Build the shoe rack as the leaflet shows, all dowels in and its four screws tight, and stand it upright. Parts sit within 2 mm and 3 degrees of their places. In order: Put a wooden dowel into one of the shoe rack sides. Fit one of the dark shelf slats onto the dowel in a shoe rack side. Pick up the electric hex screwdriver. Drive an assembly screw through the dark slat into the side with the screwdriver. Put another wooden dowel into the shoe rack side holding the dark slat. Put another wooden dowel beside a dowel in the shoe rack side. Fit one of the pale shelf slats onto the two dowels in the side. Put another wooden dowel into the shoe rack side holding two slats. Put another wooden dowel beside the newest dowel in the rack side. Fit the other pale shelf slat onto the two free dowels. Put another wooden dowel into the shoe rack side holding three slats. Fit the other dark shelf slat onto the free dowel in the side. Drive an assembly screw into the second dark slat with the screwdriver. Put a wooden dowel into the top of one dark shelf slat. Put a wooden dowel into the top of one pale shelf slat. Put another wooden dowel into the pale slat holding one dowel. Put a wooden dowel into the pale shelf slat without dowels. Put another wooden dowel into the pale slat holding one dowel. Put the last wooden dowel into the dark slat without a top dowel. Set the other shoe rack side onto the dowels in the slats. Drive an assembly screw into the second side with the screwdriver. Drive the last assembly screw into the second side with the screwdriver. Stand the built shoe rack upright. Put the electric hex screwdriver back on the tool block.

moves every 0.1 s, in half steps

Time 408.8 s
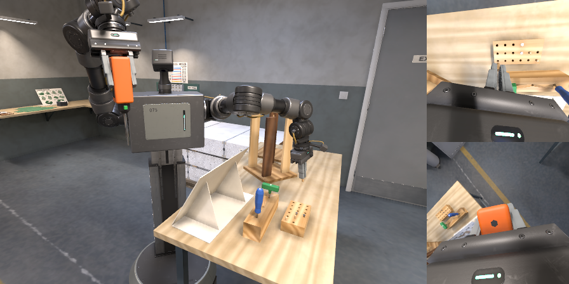C517 R447510394523590463415500447042e393472465 L600609484516599500430511430006e532527466

L536418587504496490500
L530420589503496490500
L525420593503496492500
L519422594504496494500
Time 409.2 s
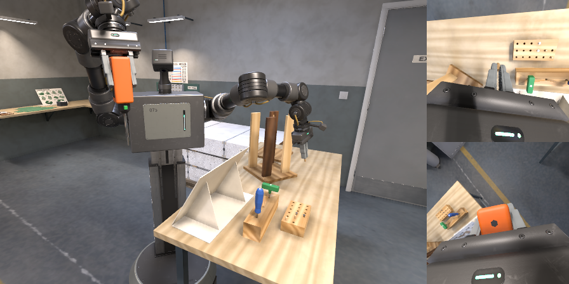C517 R447510394523590463415500447042e393472465 L606593502522597502433517428006e537516471

L512424597506496493500
L507426601506496493500
L501428603505496496500
L497430603504496498500
